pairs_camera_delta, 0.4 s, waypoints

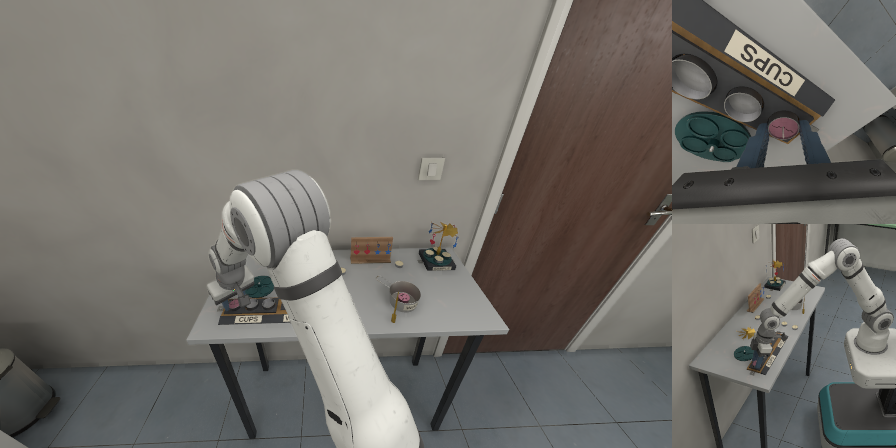R -307 234 762, -21 70 68, -72 35 -59, 36. Camera 625, 0 -85 -52

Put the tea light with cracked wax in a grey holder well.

position x=+0 y=+1 z=+0 rotation rx=-0.5 ry=+0.3 rz=-0.4 grip=+4
